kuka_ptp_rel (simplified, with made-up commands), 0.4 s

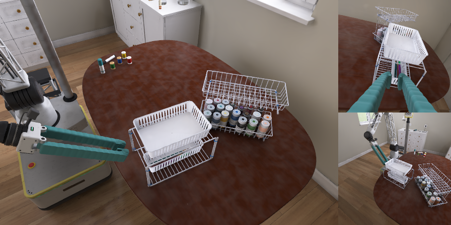R joints 4 12 125 70 57 -139, 721 278 136, 20 78 -59, 98 -13 16, 19. Torso joints 174. Camera 1194 199 802, -59 36 -72, 53 85 0

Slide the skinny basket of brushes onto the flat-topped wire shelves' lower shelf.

PTP_REL {A1 1.24, A2 -0.68, A3 -0.65, A4 -1.24, A5 1.36, A6 0.86}
GRIP(70.1)
